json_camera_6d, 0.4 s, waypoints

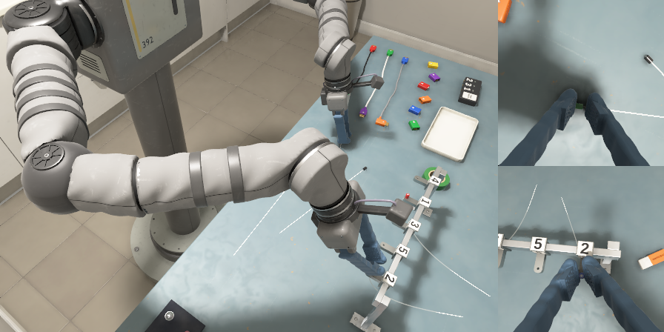R 213 166 615, 53 67 52, -34 73 -59, 5. L 265 -83 1003, 26 72 64, -30 69 -65, 12. Camera 750, 0 -63 -78
{"right": {"position": [0.213, 0.166, 0.615], "rotation": [0.779, -0.133, -0.613, -0.342, 0.728, -0.593], "gripper": 0.005}, "left": {"position": [0.265, -0.083, 1.003], "rotation": [0.917, 0.025, -0.397, -0.302, 0.693, -0.655], "gripper": 0.012}}

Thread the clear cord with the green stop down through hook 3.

{"right": {"position": [0.217, 0.178, 0.629], "rotation": [0.778, -0.133, -0.615, -0.343, 0.729, -0.592], "gripper": 0.000}, "left": {"position": [0.265, -0.074, 1.015], "rotation": [0.918, 0.027, -0.395, -0.302, 0.692, -0.656], "gripper": 0.012}}
